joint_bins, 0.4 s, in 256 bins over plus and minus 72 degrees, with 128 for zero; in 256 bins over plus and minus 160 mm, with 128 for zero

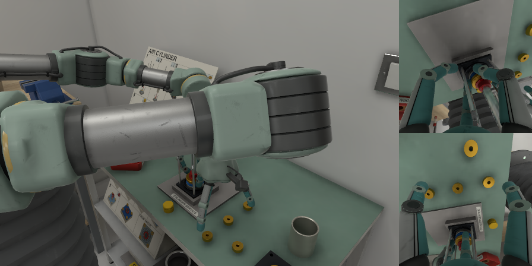R joints 95 39 -119 105 -114 76 88, 474 -214 59, -1 -1 -100, -72 69 0, 142, tips 0 -83 147, 71 41 147, -75 43 145. L joints 78 -2 -93 53 -114 95 -52, 540 -72 55, -17 -14 -98, 23 -97 10, 33, tips 0 25 146, 21 -13 147, -23 -7 147. Torso joints 386. Base. Camera 81 -571 566, 60 63 -50, 71 -70 -3

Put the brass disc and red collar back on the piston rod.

128 130 128 129 127 128 128 255 128 128 128 128 128 128 131 126 130 128 128 128 125 129 128 125 61 128 128 128 128 128 128 129 126 128 128 128 128 128
